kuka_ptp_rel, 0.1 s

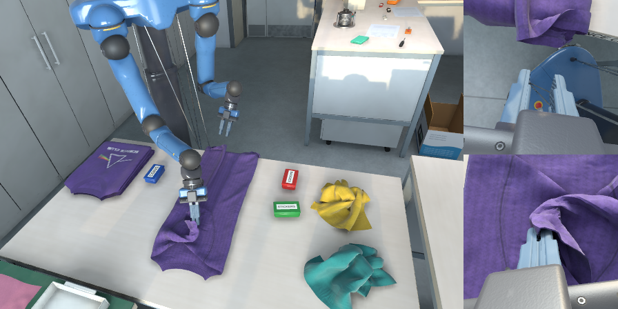R joints -6 33 66 -21 -68 36, 747 -223 855, 55 -28 -79, -46 -89 0, 2. L joints 4 -22 137 28 -103 -41, 323 127 854, 18 -45 -87, -75 -64 18, 25. Torso joints 636. Base. Camera 1446 -398 1713, -70 34 -63, 50 86 -8

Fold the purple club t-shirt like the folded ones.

R: PTP_REL {A1 -0.28, A2 -0.13, A3 -0.91, A4 -0.63, A5 1.83, A6 0.37}
R: GRIP(0.0)
